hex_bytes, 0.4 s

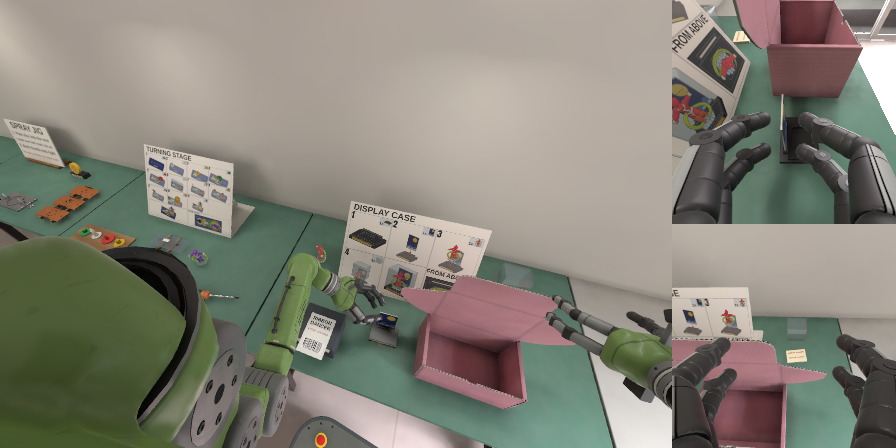R 473 481 203, 22 57 79, 96 0 -27, 105, tips 18 -61 147, 18 60 147, -18 60 147, -18 -60 147. L 115 752 339, 80 56 -21, -28 4 -96, 27, tips 19 21 146, 18 -21 146, -18 -21 146, -18 21 146. Base. Head 27 48. Camera 847, 0 74 67, 100 0 0

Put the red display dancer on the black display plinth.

8008008008008008002B28008008008008008008008008008008008007DF6D0535AB67D1659C89800800800800800800800800800800800800800800800800800
